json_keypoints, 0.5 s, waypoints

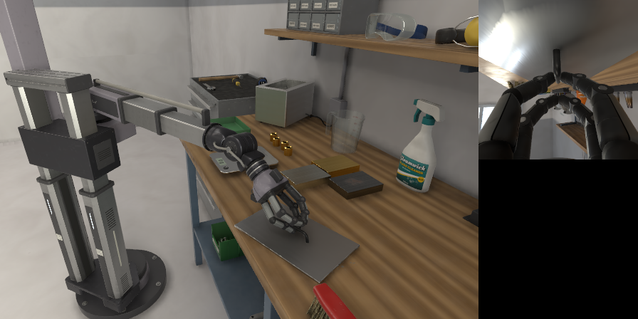R -293 -1010 943, -32 -76 -57, 92 -39 1, 3, tips 19 -9 147, 18 9 146, -18 5 145, -18 -6 145. Camera -910 -1132 1411, 82 37 -43, 41 -91 0
{"arm": {"points": [-254.5, -918.9, 1011.0, -303.3, -1005.3, 942.7, -282.4, -1014.3, 942.8], "thumb": [18.5, -9.4, 146.6], "index": [18.4, 9.3, 146.5], "middle": [-18.4, 5.4, 145.4], "ring": [-18.4, -5.7, 145.4]}}

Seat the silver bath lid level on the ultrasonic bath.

{"arm": {"points": [-254.5, -918.5, 1050.6, -302.1, -1005.9, 982.7, -283.6, -1013.7, 982.8], "thumb": [18.4, 0.8, 141.9], "index": [18.4, -6.9, 138.7], "middle": [-18.4, -6.6, 139.4], "ring": [-18.4, 6.3, 139.4]}}
